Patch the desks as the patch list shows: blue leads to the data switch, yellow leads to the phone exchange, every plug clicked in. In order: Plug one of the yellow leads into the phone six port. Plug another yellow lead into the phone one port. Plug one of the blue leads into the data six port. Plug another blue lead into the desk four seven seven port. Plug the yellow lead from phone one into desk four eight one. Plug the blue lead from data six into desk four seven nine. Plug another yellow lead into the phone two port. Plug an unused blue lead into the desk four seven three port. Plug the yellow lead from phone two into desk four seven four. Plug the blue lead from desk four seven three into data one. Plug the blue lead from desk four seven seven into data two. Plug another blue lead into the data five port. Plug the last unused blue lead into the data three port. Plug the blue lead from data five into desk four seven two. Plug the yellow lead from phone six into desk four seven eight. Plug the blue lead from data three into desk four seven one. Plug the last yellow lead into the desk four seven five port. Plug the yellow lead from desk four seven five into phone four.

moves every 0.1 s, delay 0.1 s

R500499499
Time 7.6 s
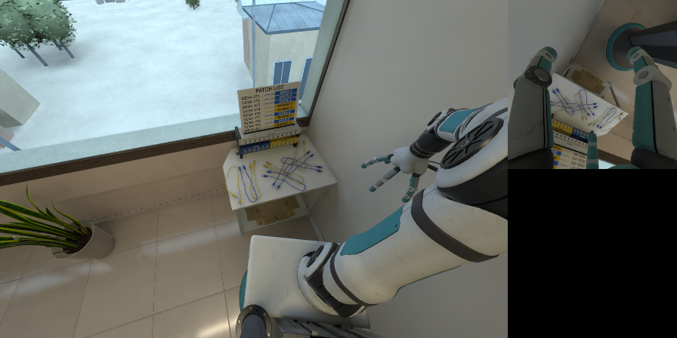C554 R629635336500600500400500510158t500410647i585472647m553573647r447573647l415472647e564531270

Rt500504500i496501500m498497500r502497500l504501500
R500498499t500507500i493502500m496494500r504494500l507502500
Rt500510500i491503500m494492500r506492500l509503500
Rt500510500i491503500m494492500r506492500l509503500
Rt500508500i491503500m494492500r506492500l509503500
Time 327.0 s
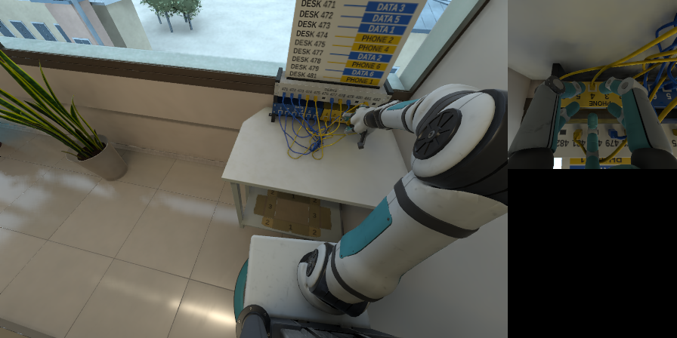C554 R614621401516568571455441567056t500467647i531490646m522531646r478530646l470490646e562532278

R494469469t500492500i508497500m504505501r494508500l491497500
R493470470i505498500m499498501r501499501
R494471470m496495501r504496501
R495472472r504495501
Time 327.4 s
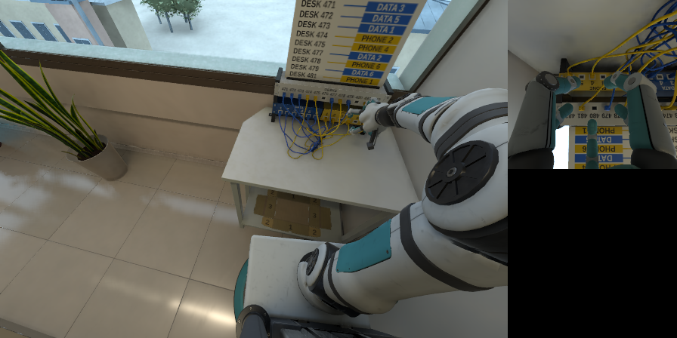C554 R611608388516568571455441567075t500458647i540487646m528537646r472538646l460487646e554529263

R495475475
R496478479
R497483483
R498487487
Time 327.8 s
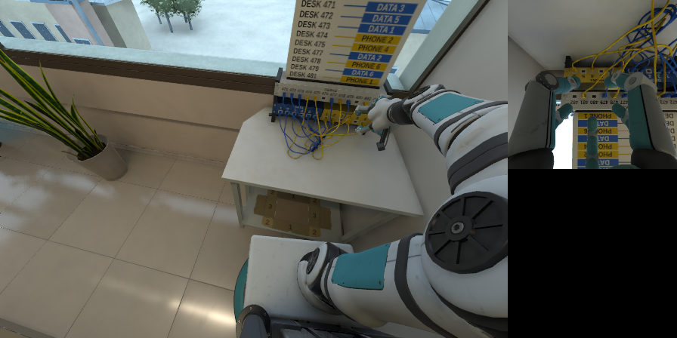C554 R609598377516568571455441567069t500457647i541487646m525535646r475535647l459486646e546529250

R499493493
hold
hold
hold
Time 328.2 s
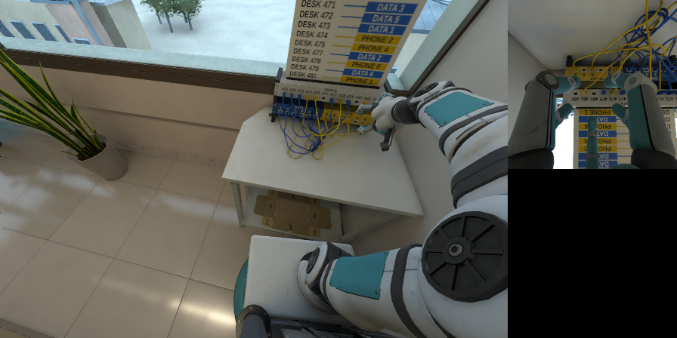C554 R608596375516569571455441567069t500457647i541487646m525535646r475535647l459486646e544529248

hold
hold
hold
hold
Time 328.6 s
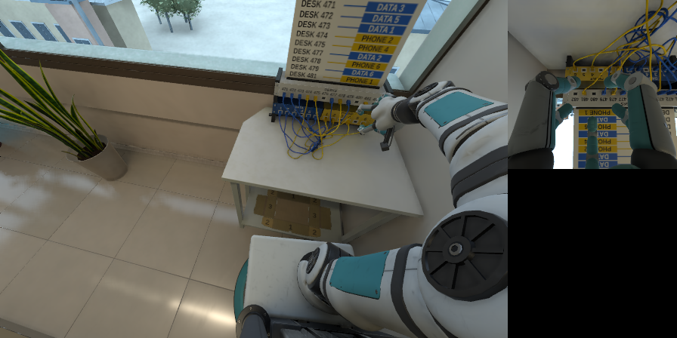C554 R608596375516569571455441567069t500457647i541487646m525535646r475535647l459486646e545529248

hold
hold
hold
hold
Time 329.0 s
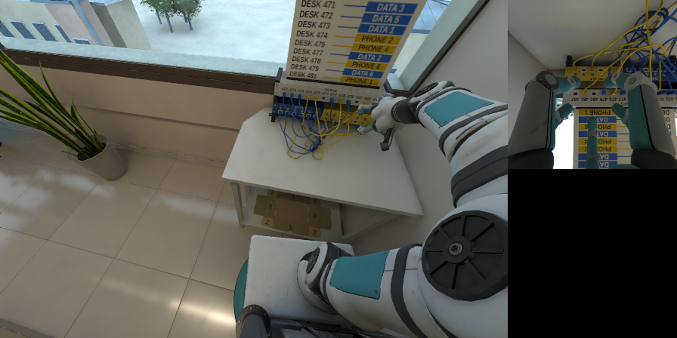C554 R608596375516569571455441567069t500457647i541487646m525535646r475535647l459486646e545529248

done
